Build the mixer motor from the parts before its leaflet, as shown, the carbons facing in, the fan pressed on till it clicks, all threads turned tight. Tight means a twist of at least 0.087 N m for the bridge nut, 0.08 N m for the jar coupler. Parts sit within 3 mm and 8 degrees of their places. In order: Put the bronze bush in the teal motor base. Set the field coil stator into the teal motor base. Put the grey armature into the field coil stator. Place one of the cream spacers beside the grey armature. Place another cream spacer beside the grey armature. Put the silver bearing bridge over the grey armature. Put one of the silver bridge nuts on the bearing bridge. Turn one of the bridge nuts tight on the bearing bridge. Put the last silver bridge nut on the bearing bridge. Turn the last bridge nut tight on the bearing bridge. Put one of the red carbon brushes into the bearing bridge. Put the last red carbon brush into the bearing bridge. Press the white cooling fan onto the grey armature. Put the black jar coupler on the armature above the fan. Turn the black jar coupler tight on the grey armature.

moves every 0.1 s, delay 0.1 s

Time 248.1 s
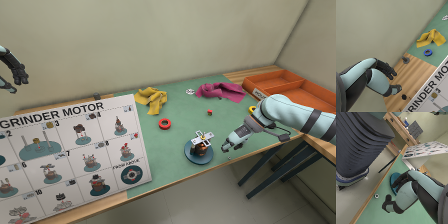C544 R560620319500600500404500471012t514522591i514557591m505536562e623564271 L414550317500600500523500403023t513478604i520443605m505443606e375522235

R502506497500502500500
R504515496500505500500
R504521496500505500500e501507497
R503523497500504500500e500508498
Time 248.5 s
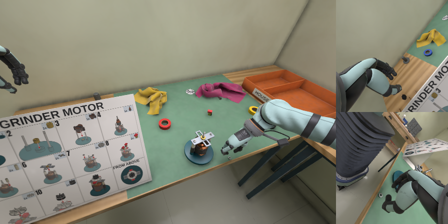C544 R561625319500600500403500475012t514522591i514557591m505536562e624565270 L414550317500600500523500403023t513478604i520443605m505443606e375522235

R501519498
R500514498
R499507499
hold
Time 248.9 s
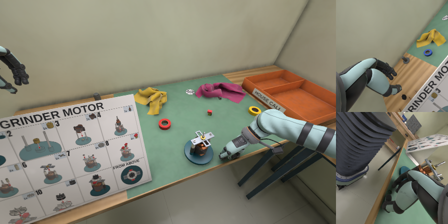C544 R562633318500600500403500478012t514522590i514557591m505536562e624569270 L414550317500600500523500403023t513478604i520443605m505443606e375522235

R500501499500501500500i500500501
hold
hold
Rt500502500i500498501
Rt500505500i500496501
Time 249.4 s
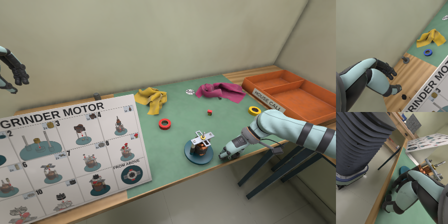C544 R561633318500600500402500479012t514522590i515556591m505536562e624569270 L414551317500600500523500403023t513478604i520443605m505443606e375522235

hold
Ri500496501
Ri500496501
Ri500496501
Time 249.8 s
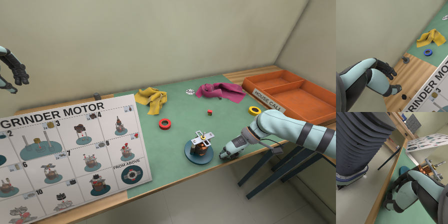C544 R561633318500600500402500479005t514527590i515552591m505536562e624569270 L414551317500600500523500403023t513478604i520443605m505443606e376522235

Rt500502500i500496501
Rt500502500i500496501
Rt500503500i500496501
Rt500499500i500501500
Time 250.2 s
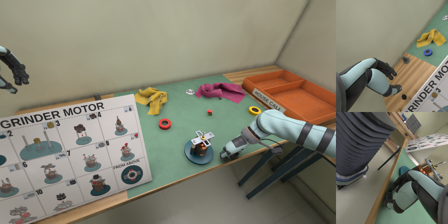C544 R561633318500600500402500479002t514528590i515548591m505536562e624569270 L414550317500600500523500403023t513478604i520443605m505443606e376522235

Rt501502499i501498499m500500499
Rt501506497i501494497m500500497
Rt501509496i501492496
Rm500500497
Rt501509496i501492496m500500497
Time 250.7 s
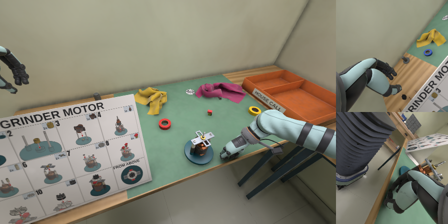C544 R561633318500600500402500479000t515529589i516547590m505536560e624569269 L414550317500600500523500403023t513478604i520443605m505443606e376522235

R501501499
Rm500500497
R501500499
R501497499
R501494501m500500498
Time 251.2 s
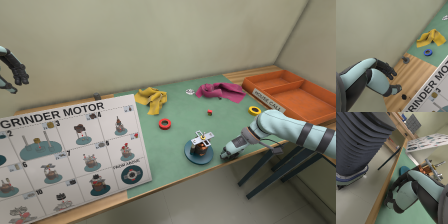C544 R562633318500600500402500479000t515529590i515547591m505536556e624569269 L414550317500600500523500403023t513478604i520443605m505443606e375522235

R499492505
R498491508
R498492511t501509496i502491496m500501499
R498493513
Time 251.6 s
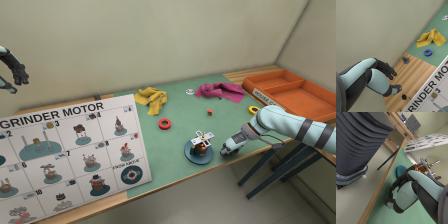C544 R561630321500600500402500479000t515529590i515547591m505536554e623568271 L414550317500600500523500403023t513478604i520443605m505443606e375522235

R498493514
R499494512
R499496507
hold
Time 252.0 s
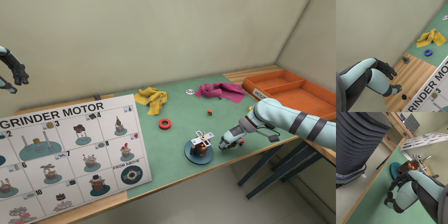C544 R560628327500600500402500479000t515529590i517547592m505537553e620569275 L414550317500600500523500403023t513478604i520443605m505443606e375522235

hold
hold
R501504499
R501509499i500491494m500501499
R500509499
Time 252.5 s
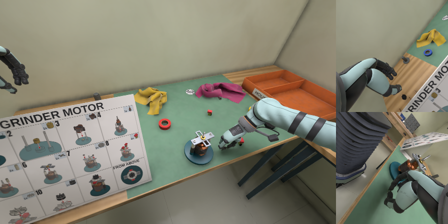C544 R560630327500600500402500479000t515529590i517547592m505537553e620571275 L414550317500600500523500403023t513478604i520443605m505443606e375522235

R499506499
R500503499
R500500499
hold
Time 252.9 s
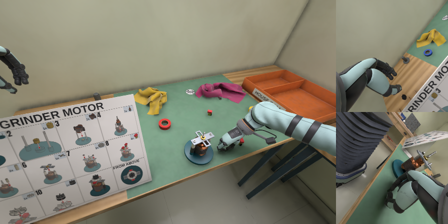C544 R560633327500600500402500479001t514529590i515547592m505538552e619572275 L414550317500600500523500403023t513478604i520443605m505443606e375522235

hold
Rt501507497i501493496
Rt500502499i500497499
Rt500499500i500501500
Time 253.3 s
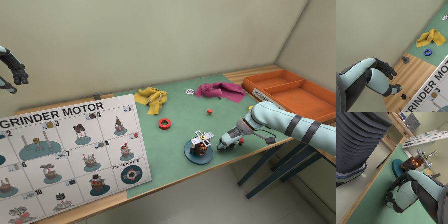C544 R560633327500600500402500479001t514529590i515547592m505538552e619572275 L414550317500600500523500403023t513478604i520443605m505443606e375522235

Rt500498500
Rt500498500i500503500
Rt500497500i500503500
Rt500494500i499507500m500499501
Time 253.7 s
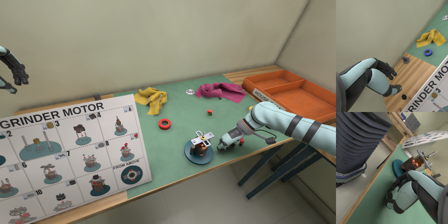C544 R560633327500600500402500479003t514528590i515548592m505538552e619572275 L414550317500600500523500403023t513478604i520443605m505443606e375522235

Rt500495501i499507500m500499505
Rm500498506
Rt500499500m500499506
Rm500500505
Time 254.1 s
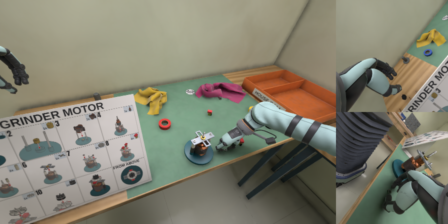C544 R560633327500600500402500479011t514523591i515556592m505537557e619572275 L414550317500600500523500403023t513478604i520443605m505443606e375522235

Rm500500504
hold
hold
R500498498500498500500
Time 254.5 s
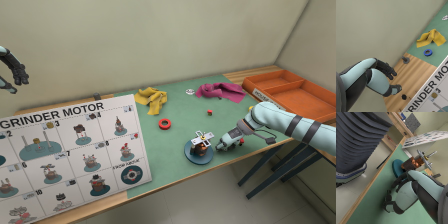C544 R560633327500600500402500479011t514522590i514557592m505536562e619572275 L414550317500600500523500403023t513478604i520443605m505443606e375522235

R501499497500497500500
R501501498
R500502499
R500502499
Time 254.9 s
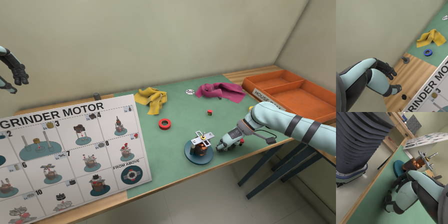C544 R561633327500600500403500476011t514522590i515556591m505536562e619572275 L414550317500600500523500403023t513478604i520443605m505443606e375522235

hold
hold
Rt500505500i500496501
hold
hold
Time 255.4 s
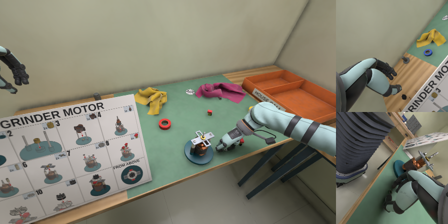C544 R560633327500600500403500476007t514525590i515554591m505536562e619572275 L414551317500600500523500403023t513478604i520443605m505443606e376522235

Ri500496501
Ri500496501
Rt500501500i500496501
Rt500502501i500496501
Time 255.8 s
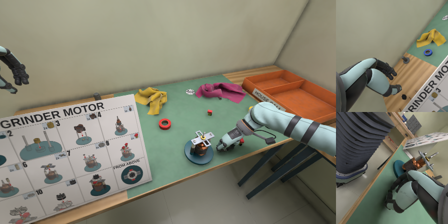C544 R560633327500600500403500476003t514527590i515550591m505536562e619572276 L414550317500600500523500403023t513478604i520443605m505443606e376522235

Rt500503501i500496501
Rt500501500i500500501
Rt501502498i501498498
Rt501506496i501494496m500500498
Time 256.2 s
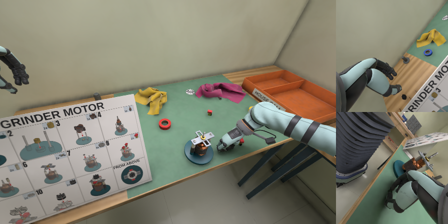C544 R560633327500600500403500476001t514529591i515548591m505536562e619572276 L414550317500600500523500403023t513478604i520443605m505443606e376522235

Rt501509495i501491495m500500497
Rt501508496i501492496
Rt501509496m500500497
Rm500500497
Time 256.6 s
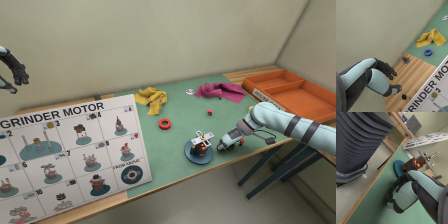C544 R560633327500600500403500476000t515529590i515548590m505536559e619572275 L414550317500600500523500403023t513478604i520443605m505443606e376522235

hold
Rm500500497
R501499499
R501495499
R501490499i502491496m500500498
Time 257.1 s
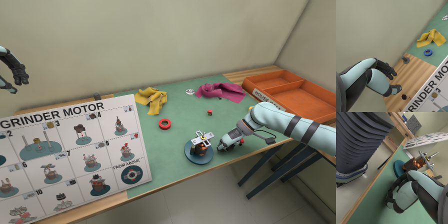C544 R561633327500600500403500476000t515529590i515548591m505536555e619572275 L414550317500600500523500403023t513478604i520443605m505443606e375522235

R500486499
R499481499
R497473499500501500500m500501499
R494467500500504500500
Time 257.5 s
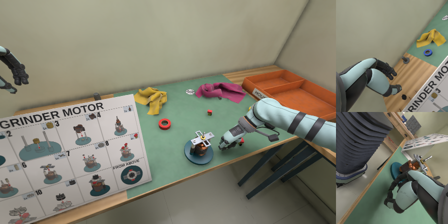C544 R560628327500600500403500476000t515529590i517547591m505536554e620569275 L414550317500600500523500403023t513478604i520443605m505443606e375522235

R490464500499508500500
R487462500498510500500
R485461500498511501500
R484463501498512501500e498481504
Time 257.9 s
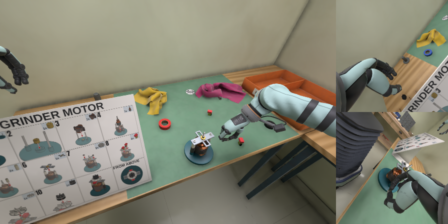C544 R556610327501600498401500489001t515529590i517547591m505537553e621560275 L414550317500600500523500403023t513478604i520443605m505443606e375522235

R483468501498513500500
R481476501498514500500
R480487501498514501500
R481499502499514501500
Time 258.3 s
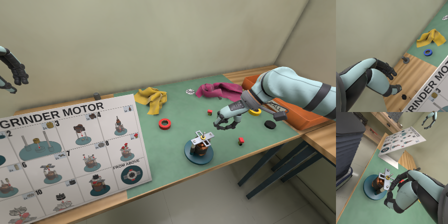C544 R548598328500600495400500510001t515529590i517547591m505537553e620554277 L414550317500600500523500403023t513478604i520443605m505443606e375522235

R483510501499513500500
R488515500499509500500
R494515500500504501500
R499511499
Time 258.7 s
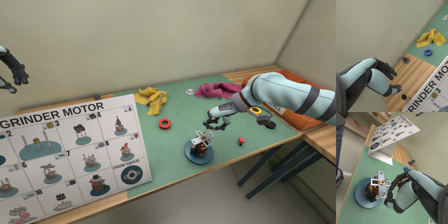C544 R541603329499600493403501526001t515529590i517547591m505537553e618557279 L414550317500600500523500403023t513478604i520443605m505443606e375522235

R501505499500501500500
hold
hold
R500500499500500501500
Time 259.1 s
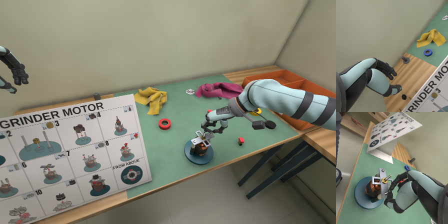C544 R541606329498600493404500527001t515529590i517547591m505537553e618557279 L414550317500600500523500403023t513478604i520443605m505443606e375522235

R500501499500500502500
R501502499
R501503499
R500503499t502509496
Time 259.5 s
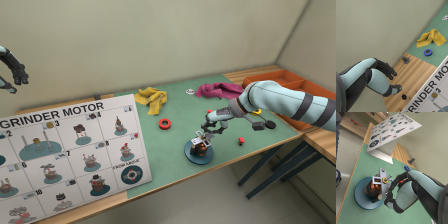C544 R541607329497600493404499527001t515529590i517547591m505537553e619558278 L414550317500600500523500403023t513478604i520443605m505443606e375522235

R500503499
hold
hold
R500496499498499500500t502509496i500491495
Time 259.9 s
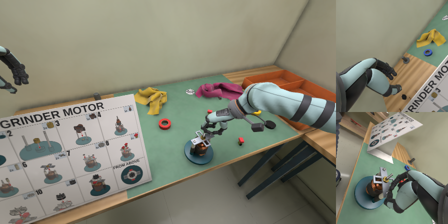C544 R541608329497600493404499527000t515530590i517546591m505537553e619559279 L414550317500600500523500403023t513478604i520443605m505443606e375522235

R500491498
R500491498499500500500
Rt502511494
R500498499
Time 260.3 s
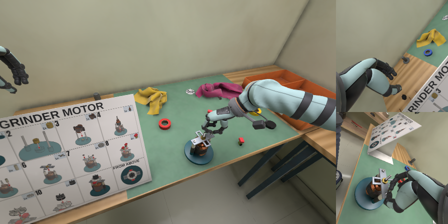C544 R541606328497600491403499526000t516529591i519544590m505537553e618558279 L414550317500600500523500403023t513478604i520443605m505443606e375522235

hold
hold
R500500500499500500500
R499501500498500500500
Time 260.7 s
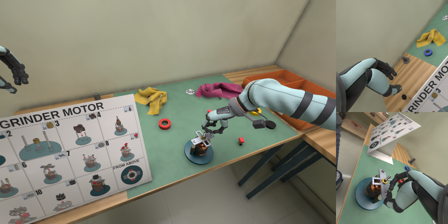C544 R541606329497599490404500526000t516529591i519544590m505537553e618558279 L414550317500600500523500403023t513478604i520443605m505443606e375522235

R499500499497500500500
R499500499
R499501499499500500500t502512493i498494497
R500501499
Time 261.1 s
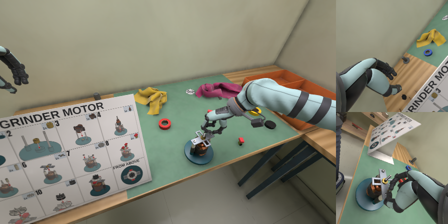C544 R540607329497599487404500526000t516529591i518544590m505537553e617559280 L414550317500600500523500403023t513478604i520443605m505443606e375522235

R500500500
R500499501t502511493i500495498
R499499500
hold
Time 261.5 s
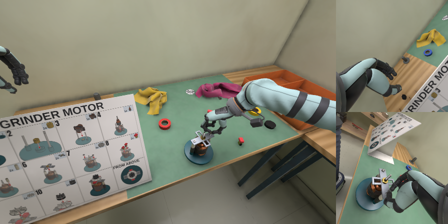C544 R540607329497599486404500526000t516529591i516545590m505537553e617559281 L414550317500600500523500403023t513478604i520443605m505443606e375522235

R499499498
R499499497
R500500497
R501500498
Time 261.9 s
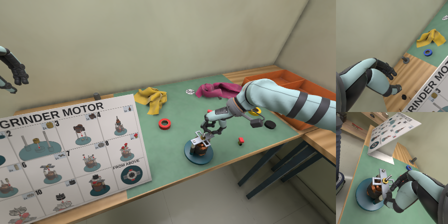C544 R540607329497599487404500526000t516529591i516545590m505537553e617559280 L414550317500600500523500403023t513478604i520443605m505443606e375522235

R501499499
R502499500
R501499501
hold
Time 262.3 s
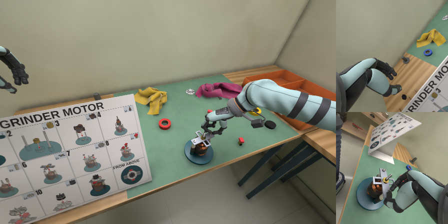C544 R541607329497599487404500526000t516529591i516545590m505537553e617559280 L414550317500600500523500403023t513478604i520443605m505443606e375522235

R499498500
hold
R499499499
R499500498
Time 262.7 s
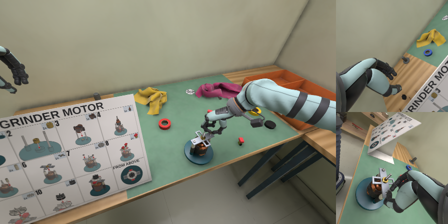C544 R541607329497599487404500526000t516529591i516545590m505537553e617559280 L414550317500600500523500403023t513478604i520443605m505443606e375522235

R499501498
R499501499
hold
Ri501496499
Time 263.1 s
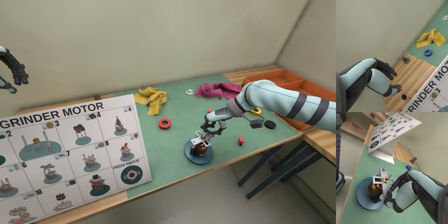C544 R540608329497599487404500526000t516529591i516545590m505537553e617560280 L414550317500600500523500403023t513478604i520443605m505443606e375522235

hold
Rt501512492
R500500499500503500500
R500500499500515500500
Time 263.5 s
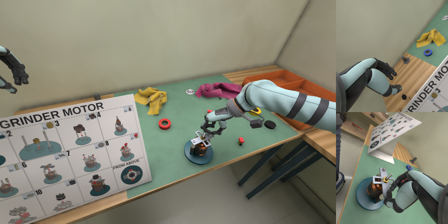C544 R540608329497599487404500527000t516529591i517545590m505537553e617560280 L414550317500600500523500403023t513478604i520443605m505443606e375522235

R501500499500529500500
R501500499500538500500
R501500498500542500500
R501501498500545500500
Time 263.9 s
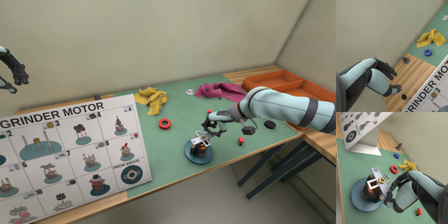C544 R541608329492599489426501567000t516529591i517545590m505537553e620555276 L414550317500600500523500403023t513478604i520443605m505443606e375522235

R501501498500548500500
R501499498501550500500
R501499498502550500500
R501499499502548500500
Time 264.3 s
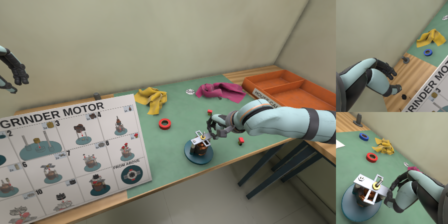C544 R541608329486599497490501599000t516530590i516546591m505537553e620554277 L414550317500600500523500403023t513478604i520443605m505443606e375522235

R500499499501544499500i500493497
R500499499501540499500
R501499499501535499500
R501498499500521499500
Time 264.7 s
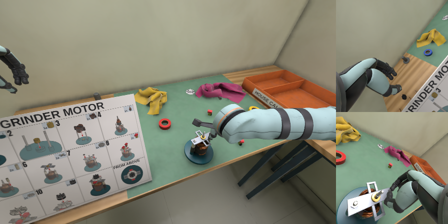C544 R542608328487599507552500586000t515530590i516546591m505537553e609556289 L414550317500600500523500403023t513478604i520443605m505443606e376522235

R501498500500507499500
hold
hold
Rt501509495i501495498
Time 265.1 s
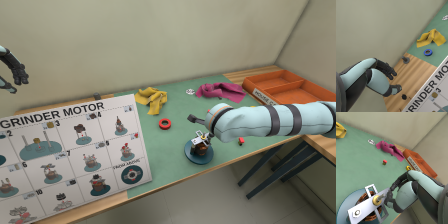C544 R542608328489599509562500579000t515529590i516546591m505537553e605554293 L414550317500600500523500403023t513478604i520443605m505443606e376522235

Rt500503498i500498499
Rt500499500i500501500
Rt500499500
Rt500498500i500502500
Rt500498500i499503500
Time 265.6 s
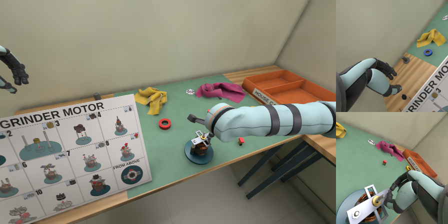C544 R542608328489599509562500579002t515528590i516547591m505537553e605554292 L414550317500600500523500403023t513478604i520443605m505443606e376522235

Rt500494500i499507500m500500501
Ri499507500m500499505
Rt499498500m500499506
Rm500499506
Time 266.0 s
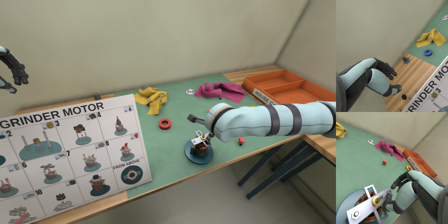C544 R542608328489599509562500579010t515523590i515554591m505537556e605554292 L414550317500600500523500403023t513478604i520443605m505443606e376522235

R500499499500498500500m500500505
R500499499499484499500
R500499500499469499500e523506481
R501499501499460498500
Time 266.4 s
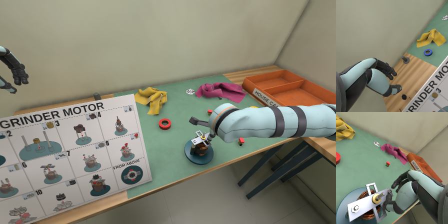C544 R542608328489599505541500591009t514524590i514555591m505536562e610555288 L414550317500600500523500403023t513478604i520443605m505443606e376522235

R501498500500455497500
R500499500500451497500
R499499500501448498500
R499499501501447498500
